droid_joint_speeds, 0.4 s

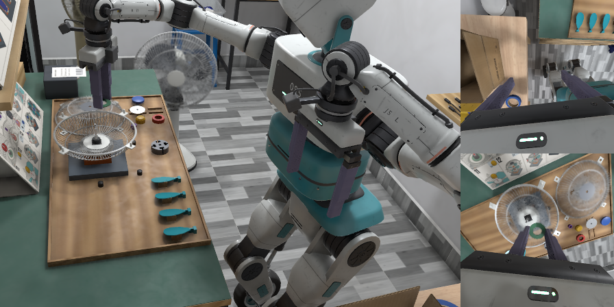R joints 103 48 -89 75 -84 103 -112, 532 -342 201, -1 0 -100, -64 -76 0, 42. L joints 137 66 -93 123 130 -112 64, 281 279 307, 0 0 -100, 0 -100 0, 128. Torso joints 334. Base. Camera 788 803 865, -42 -70 -58, -89 45 10

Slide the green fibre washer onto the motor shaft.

[-0.22, -0.18, -0.08, -0.14, -0.07, -0.28, 0.02, 0.75, 0.00, 0.00, 0.00, 0.00, 0.00, 0.00, 0.00, 0.00, 0.000, 0.000, 0.000, 0.000]
